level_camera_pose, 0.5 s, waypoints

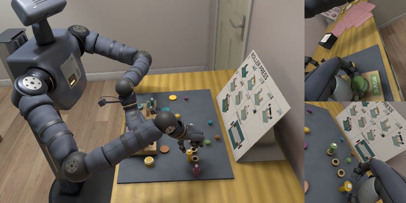R 76 755 681, 0 100 0, 86 0 51, 35, tips 15 22 124, 24 72 125, 6 72 125, -10 40 66, -21 39 60. L -137 779 756, 0 100 0, -36 0 93, 31, tips 15 -23 124, 24 -69 125, 6 -69 125, -10 -42 56, -22 -42 51. Base. Camera 848, -5 61 79, 100 9 0
R519689420500600500586500551035t500500500i500500500m500500500r500500500l500500500 L466695439500600500464500593031t500500500i500500500m500500500r500500500l500500500 B500500500

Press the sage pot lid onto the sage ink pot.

Rt499500500i500501500 L466695439500600500464500593016t503473492i498516495m500512496r500500501
